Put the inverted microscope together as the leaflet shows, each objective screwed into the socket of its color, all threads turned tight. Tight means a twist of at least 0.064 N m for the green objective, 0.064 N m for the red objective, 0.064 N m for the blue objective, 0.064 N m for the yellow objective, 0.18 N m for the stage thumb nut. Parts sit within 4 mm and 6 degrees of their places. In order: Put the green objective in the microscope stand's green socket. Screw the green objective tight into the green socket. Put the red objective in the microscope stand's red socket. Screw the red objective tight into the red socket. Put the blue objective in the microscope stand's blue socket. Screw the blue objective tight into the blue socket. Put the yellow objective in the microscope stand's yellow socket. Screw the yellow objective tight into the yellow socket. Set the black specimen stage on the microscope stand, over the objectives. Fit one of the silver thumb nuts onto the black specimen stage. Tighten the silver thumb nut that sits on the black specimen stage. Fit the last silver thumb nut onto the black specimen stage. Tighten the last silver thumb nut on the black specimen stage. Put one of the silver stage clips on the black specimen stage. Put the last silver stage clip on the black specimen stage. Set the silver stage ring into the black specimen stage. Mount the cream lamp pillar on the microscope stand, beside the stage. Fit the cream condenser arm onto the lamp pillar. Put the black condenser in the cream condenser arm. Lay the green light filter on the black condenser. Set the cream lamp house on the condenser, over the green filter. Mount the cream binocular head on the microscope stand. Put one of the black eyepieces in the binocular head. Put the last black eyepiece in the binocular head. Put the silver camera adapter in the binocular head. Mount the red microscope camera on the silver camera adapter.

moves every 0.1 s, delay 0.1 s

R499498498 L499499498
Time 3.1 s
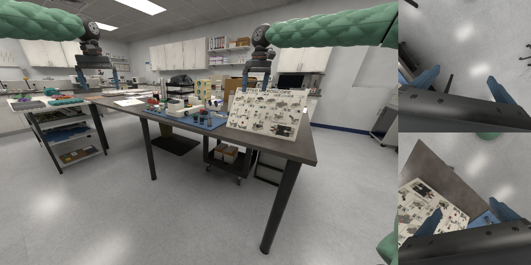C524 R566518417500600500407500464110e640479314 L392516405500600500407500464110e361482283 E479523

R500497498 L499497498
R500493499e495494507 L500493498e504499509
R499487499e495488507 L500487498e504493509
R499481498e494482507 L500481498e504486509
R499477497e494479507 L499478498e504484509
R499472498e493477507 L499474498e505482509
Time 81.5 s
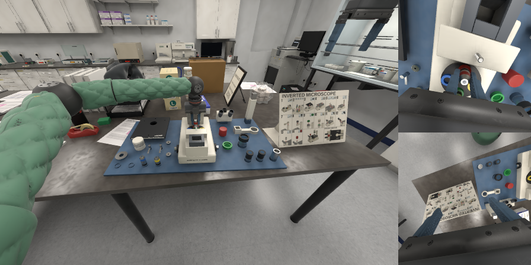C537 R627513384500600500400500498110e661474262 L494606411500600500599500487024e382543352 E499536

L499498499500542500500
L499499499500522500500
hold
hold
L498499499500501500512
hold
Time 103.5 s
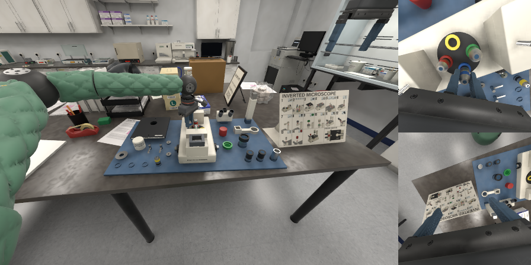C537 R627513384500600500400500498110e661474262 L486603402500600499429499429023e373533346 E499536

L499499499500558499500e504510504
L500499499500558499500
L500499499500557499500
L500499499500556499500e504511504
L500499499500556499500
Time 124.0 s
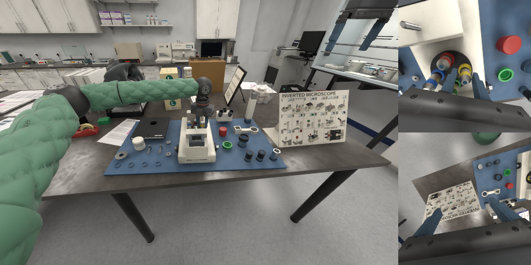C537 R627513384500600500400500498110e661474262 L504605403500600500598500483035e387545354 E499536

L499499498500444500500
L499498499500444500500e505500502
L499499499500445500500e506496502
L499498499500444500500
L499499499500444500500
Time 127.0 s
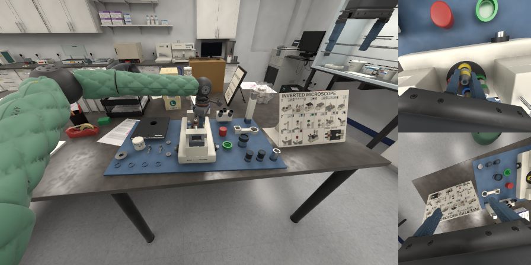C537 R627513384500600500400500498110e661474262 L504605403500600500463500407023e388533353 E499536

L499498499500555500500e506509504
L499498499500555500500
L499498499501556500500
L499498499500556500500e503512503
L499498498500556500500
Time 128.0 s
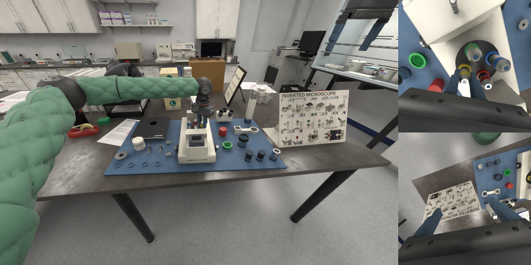C537 R626513384500600500400500498110e661474261 L504605402500600500427500568023e387540353 E499536

L498498499500556500500e505509503
L498498499500557500500
L498498499500557500500e503508502
L498498499500556500500
L498498499500556500500e506506503
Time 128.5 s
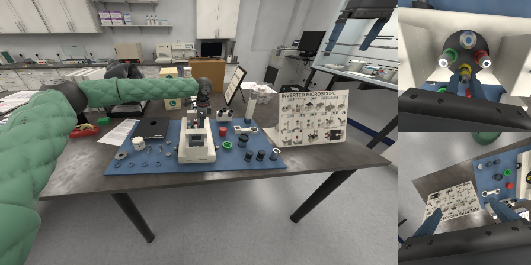C537 R626513384500600500400500498110e661474262 L504605402500600500533500595023e387543354 E499536

L498498499500555500500
L498498499500555500500e506506503
L498498500500556500500
L498498500500557500500e506506503
L498498500500556500500
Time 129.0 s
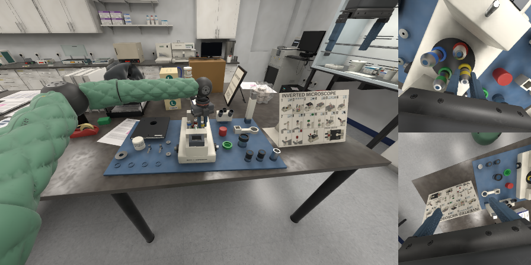C537 R626513384500600500400500498110e661474262 L504605402500600500595500530023e386545354 E499536

L498498500500556500500
L498498500500552500500e506507503
L499498500500534500500
hold
hold
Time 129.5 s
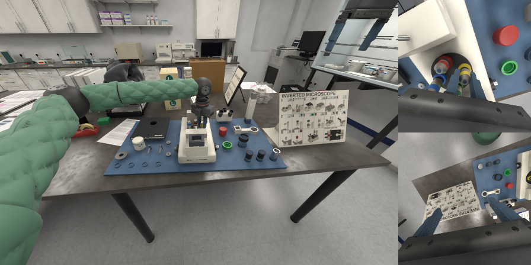C537 R626513384500600500400500498110e661474262 L504605403500600500583500444023e386547354 E499536

hold
L499498500500500500512
hold
hold
hold
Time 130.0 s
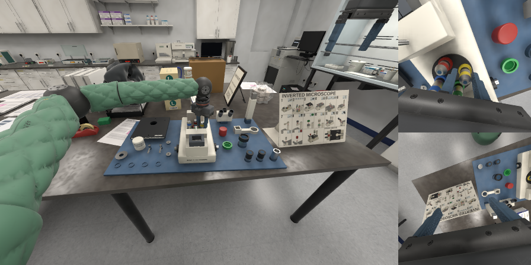C537 R627513384500600500400500498110e661474262 L504605403500600500581500442035e386547354 E499536

L499498498500487500500
L499498498500465500500e505499502
L499499498500450500500
L499498499500445500500e505500502
L499499499500443500500
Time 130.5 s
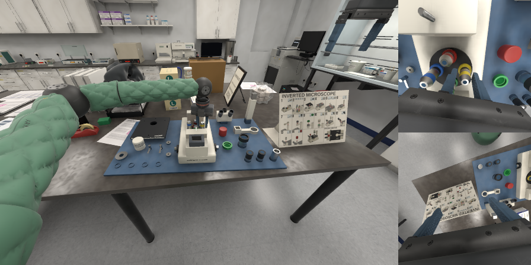C537 R627513384500600500400500498110e661474262 L504606403500600500600500492035e386546354 E499536

L499498499500444500500e506497502
L499498499500443500500
L499498499500445500500e505499502
L499499499500444500500
L499499499500443500500e505499502
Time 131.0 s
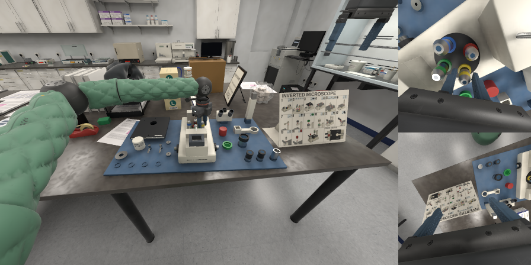C537 R627513384500600500400500498110e661474262 L504605403500600500557500582035e387544354 E499536

L499499499500444500500
L499498499500444500500e506497502
L499498499500443500500
L499498498500444500500e506497502
L499499498500444500500
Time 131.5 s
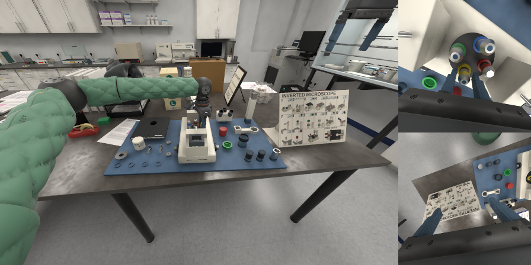C537 R627513384500600500400500498110e661474262 L504605403500600500457500590035e387541354 E499536

L499498499500444500500e506497502
L499498499500444500500
L499498499500445500500e506497502
L499499499500444500500
L499498499500444499500e506497502
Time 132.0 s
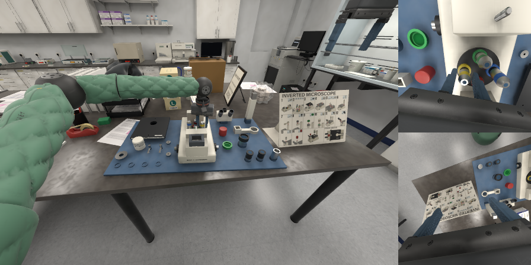C537 R627513384500600500400500498110e661474262 L504605403500600500400500509035e387538353 E499536

L499499498500443499500
L499498499500443500500e507495502
L499499499500444500500
L499497499500444500500e507495502
L499499498500456500500
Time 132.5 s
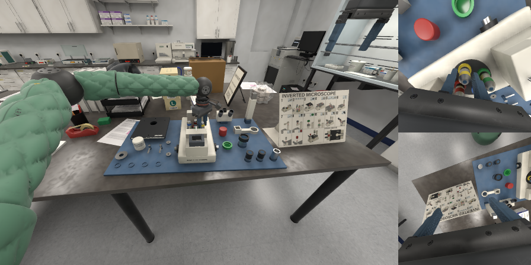C537 R627513384500600500400500498110e661474262 L504605403500600500452500412035e388533353 E499536

L499498499500479500500
hold
hold
L499499499501500500465
hold
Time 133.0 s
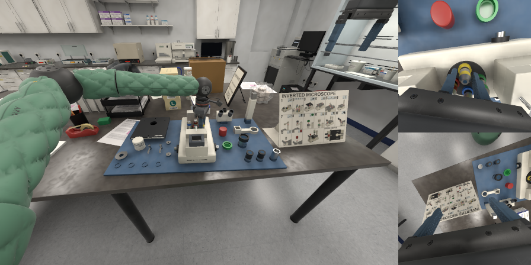C537 R627513384500600500400500498110e661474262 L504605403500600500469500405034e388532353 E499536

hold
hold
L499498499500513500500
L499498499500535500500e504509503
L499498499500550500500
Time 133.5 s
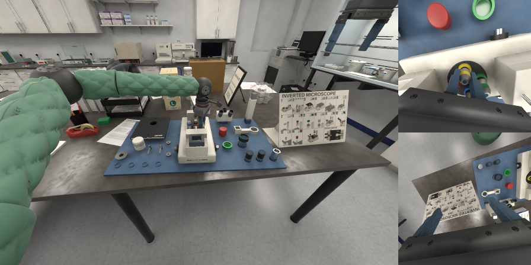C537 R627513384500600500400500498110e661474262 L504605403500600500456500410023e388533353 E499536

L499498499500556500500e505511504
L499498498500557500500
L499498498500557500500e506510504
L499498498500556500500
L499498498500555500500e504510503
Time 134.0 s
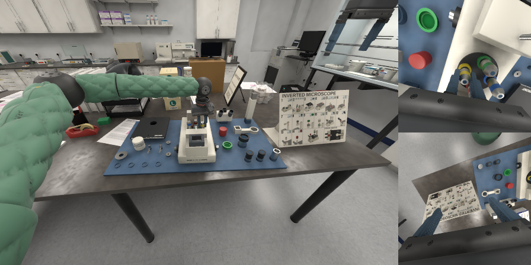C537 R627513384500600500400500498110e661474261 L504605403500600500400500503023e387537353 E499536

L499498498500555500500
L498498498500556500500e504510503
L498498498500556500500
L498498498500556500500e505508503
L498498499500556500500
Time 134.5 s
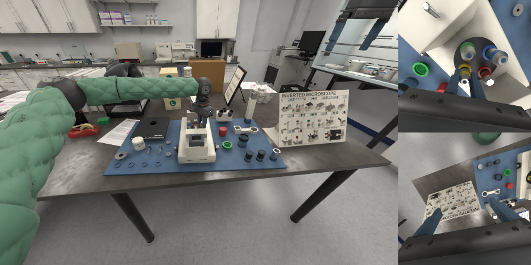C537 R626513384500600500400500498110e661474261 L504605402500600500451500587023e387540353 E499536

L498498499500556500500e505508503
L498498499500557500500
L498498499500557500500e506506503
L498498499500556500500
L498498499500555500500
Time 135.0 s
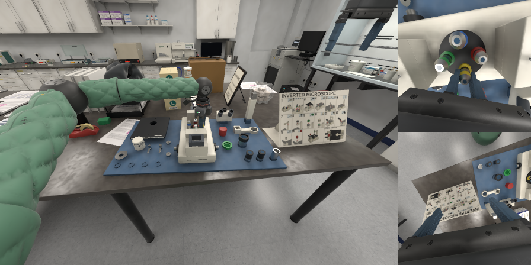C537 R626513384500600500400500498110e661474262 L504605402500600500542500591023e387542354 E499536

L498498499500556500500e503508502
L498498500500557500500
L498498500500556500500e506506503
L498498500500556500500
L498498500500556500500e504505502
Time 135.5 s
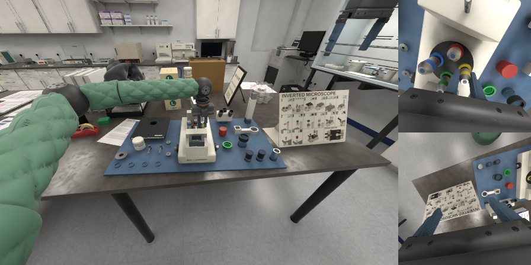C537 R626513384500600500400500498110e661474262 L504605402500600500599500510023e387545354 E499536

L498498500500557499500
L499498500500544500500
L499497500500521500500
hold
hold
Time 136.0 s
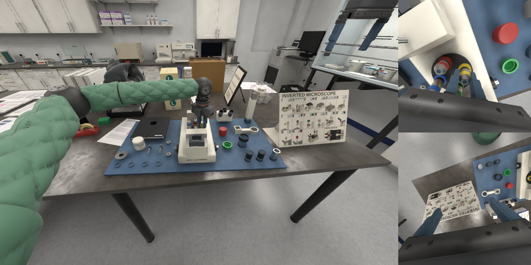C537 R627513384500600500400500498110e661474262 L504605402500600500582500442023e387547354 E499536

L499497500500500500512
hold
hold
L499498499
L499499498500496500500e505500502
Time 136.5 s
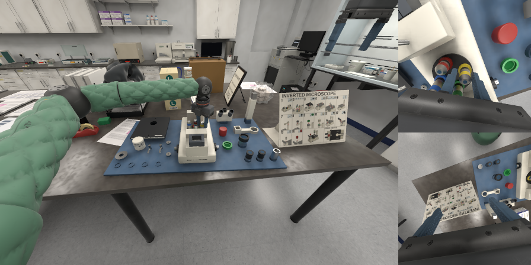C537 R627513384500600500400500498110e661474262 L504605403500600500581500442035e387547354 E499536

L499499498500478500500e505499502
L499498499500459500500
L499498499500450500500e505501502
L499499499500448500500
L499498499501448500500e505499502
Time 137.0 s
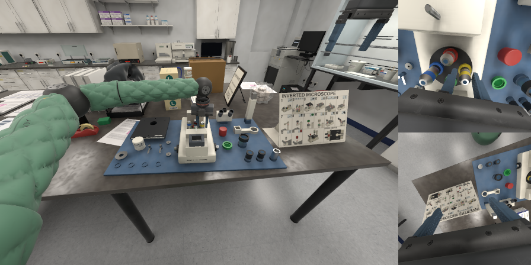C537 R627513384500600500400500498110e661474262 L504605403500600499600500508035e387545354 E499536

L499498499501448500500
L499498499500447500500e505499502
L499500498500449500500
L499498499500448500500e506497502
L499499499500449500500
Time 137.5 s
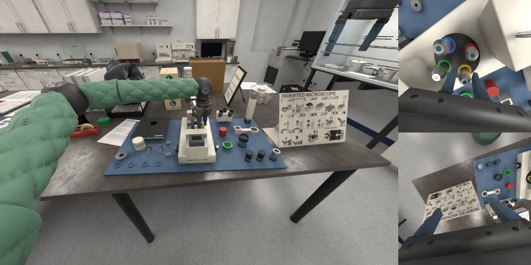C537 R627513384500600500400500498110e661474262 L504605403500600500550500587035e387543354 E499536

L499498499500449500500e505500502
L499498499500449500500
L499498499500448500500e506496502
L499499499500448500500
L499498499500449500500
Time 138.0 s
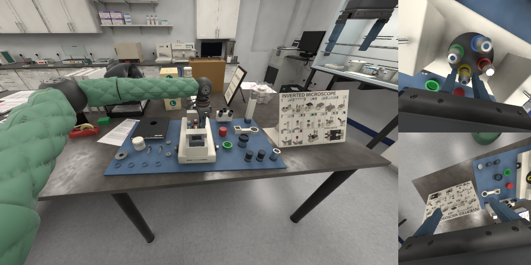C537 R627513384500600500400500498110e661474262 L504605403500600500467500594035e387541354 E499536

L499499498500449500500e505500502
L499498499500448500500
L499498499500447500500e506497502
L499499499500448500500
L499498499501448500500e507495502
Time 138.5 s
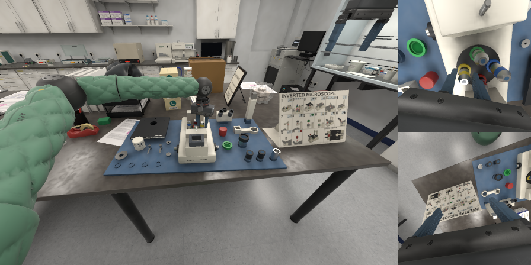C537 R627513384500600500400500498110e661474262 L504605403500600499401500517035e387538354 E499536

L499498499501449500500
L499498498500449499500e506497502
L499499498500448499500
L499498499500451500500
L499498499500470500500
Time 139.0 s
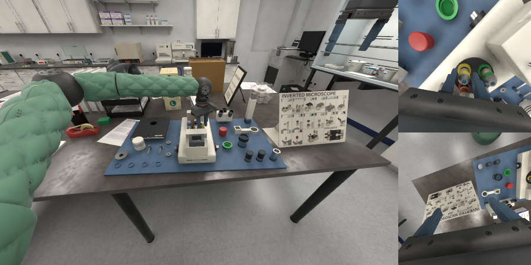C537 R627513384500600500400500498110e661474262 L504605403500600500423500436035e387535353 E499536

hold
hold
L499498499500500500465
hold
hold
hold
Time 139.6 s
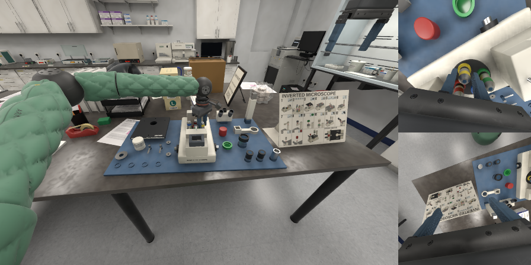C537 R627513384500600500400500498110e661474262 L504605403500600500435500424023e388535353 E499536

hold
hold
L499499499500503500500
L499499499500521500500e506504503
L499499499500541500500
L499499499500551500500e504509503
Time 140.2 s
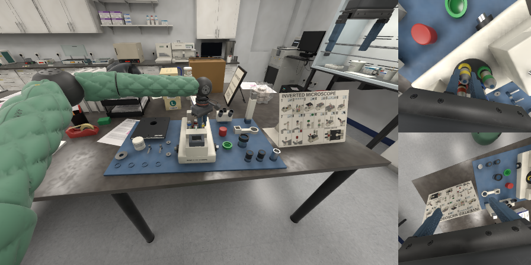C537 R627513384500600500400500498110e661474262 L504605403500600500415500447023e388535353 E499536

L499499498500551499500
L499499498500552500500e504510503
L499499498500552500500
L499499498500552499500e504510503
L499499498500551500500
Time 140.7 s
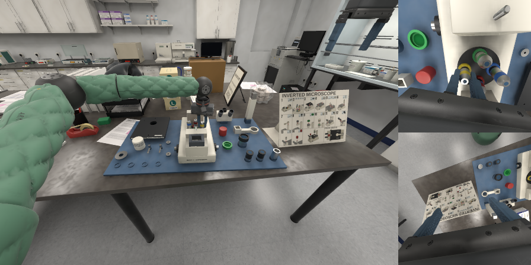C537 R627513384500600500400500498110e661474262 L504605403500600500405500530023e387538353 E499536

L498499498500551500500e504510503
L498499498500551500500
L498499499500552500500e505508503
L498499499500551500500
L498499499500553500500e505509503
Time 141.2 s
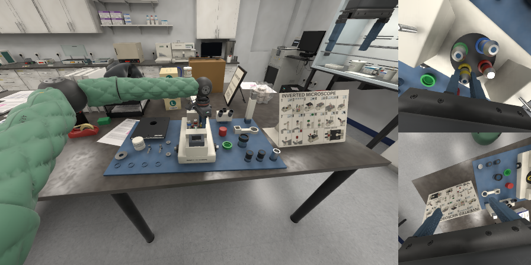C537 R626513384500600500400500498110e661474262 L504605403500600500479500598023e387542354 E499536

L498499499500552500500
L498499499500552500500e506506503
L498499499500552500500
L498499499500552500500e506506503
L498499499500552500500
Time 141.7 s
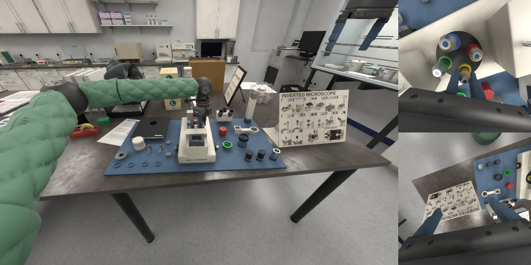C537 R626513384500600500400500498110e661474262 L504605403500600500561500579023e387543354 E499536

L498499500500553500500
L498499500500552500500e506506503
L498499500500551500500
L498499500500552500500
L499499499500553500500e504506502
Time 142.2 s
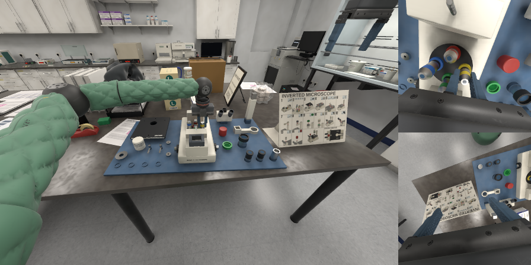C537 R626513384500600500400500498110e661474262 L504605403500600500599500486023e386546354 E499536

L498498498500550500500
L498498498500532500500
L498498498500512500500
hold
hold
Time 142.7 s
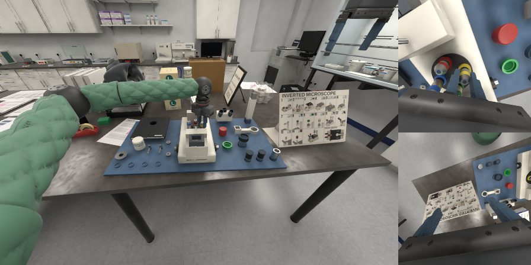C537 R626513384500600500400500498110e661474262 L504605403500600500582500443023e386547354 E499536

L498498499500500500512
hold
hold
hold
hold
L500496499
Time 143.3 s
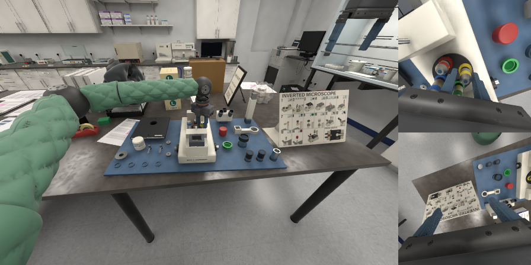C537 R626513384500600500400500498110e661474262 L504605403500600500582500442035e386547354 E499536

L500491499
L499484499
L497478499500498500500
L490474502500493500500e500489499
L481475506500486500480e493489496
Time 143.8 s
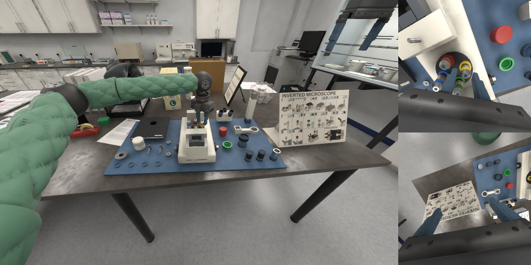C537 R627513384500600500400500498110e661474262 L503598403500600500583500444035e386544354 E499536

L469480512500476500500e486492493
L459486516500469500500e480495490
L450492520500462500500e476498488
L447498521500459500500e475501487
L446504521500458500500
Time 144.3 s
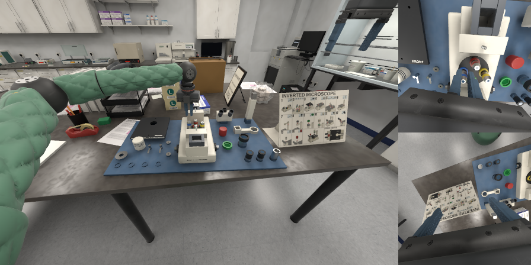C537 R627513384500600500400500498110e661474262 L480591413500600500600500503015e372539346 E499536

L448510520500459500500
L448517520500459501500e482509490
L450522520500461501500
L450524520501461500500
L450525519501461500500
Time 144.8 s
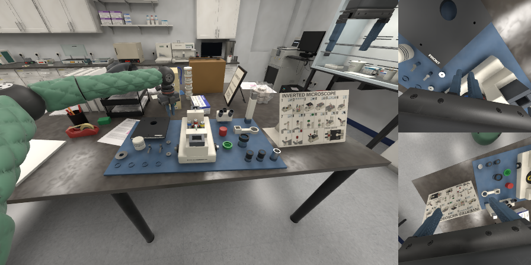C537 R627513384500600500400500498110e662474262 L456599423500600499576500565015e362542340 E499536

L449525519500461500500e489512493
L451525519500462500500
L454523518500464501500
L461520515500469501500
L470515511501477500500
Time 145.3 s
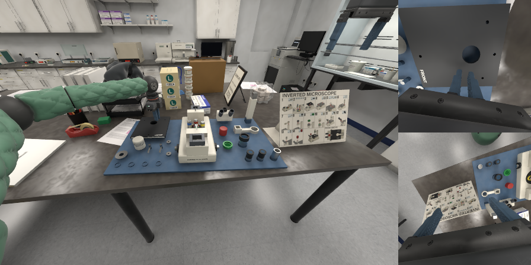C537 R627512384500600500400500498110e662474262 L431612434500600499516501599015e353548335 E499536

L480510507501484500500e501506501
L489504503500492500500
hold
hold
hold
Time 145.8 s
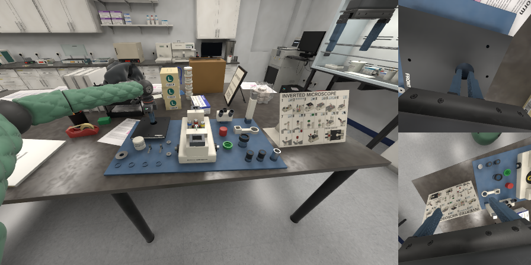C537 R627513384500600500400500498110e662474262 L424617437500600500496500600015e351550333 E499536

L500500499
L499503499
L499507499
L499510499
L500512499
L500512499
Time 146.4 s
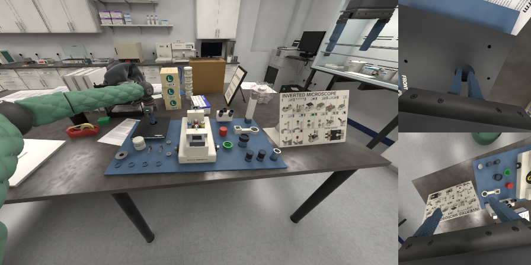C537 R627513384500600500400500498110e662474262 L424621437500600500496500600015e352553333 E499536

L499509499
L499506499501500500527
hold
L499498498500500500500
hold
